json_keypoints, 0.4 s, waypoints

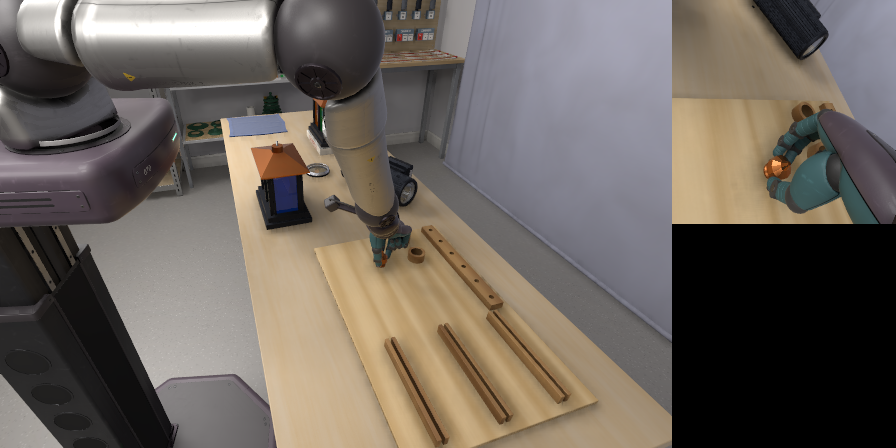R 528 165 34, 0 0 -100, 50 87 0, 22, tips 15 28 124, 24 65 125, 7 65 125, -10 40 59, -21 40 53. Base. Camera 367 -487 578, 7 82 -56, 100 -8 1
{"arm": {"points": [527.3, 164.4, 153.5, 517.2, 146.5, 33.5, 538.0, 182.6, 33.6], "thumb": [15.5, 28.3, 124.0], "index": [23.7, 65.1, 125.3], "middle": [6.5, 64.7, 125.3], "ring": [-9.7, 40.0, 59.0], "little": [-21.3, 39.9, 53.4]}, "base": [0.0, 0.0, 0.000]}

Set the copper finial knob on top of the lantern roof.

{"arm": {"points": [523.2, 170.5, 182.7, 516.5, 158.9, 62.7, 530.2, 182.1, 62.8], "thumb": [16.5, 38.3, 122.0], "index": [22.5, 59.1, 124.3], "middle": [6.4, 60.2, 123.9], "ring": [-9.7, 41.1, 56.8], "little": [-21.5, 41.7, 51.1]}, "base": [-0.1, 0.0, 0.000]}
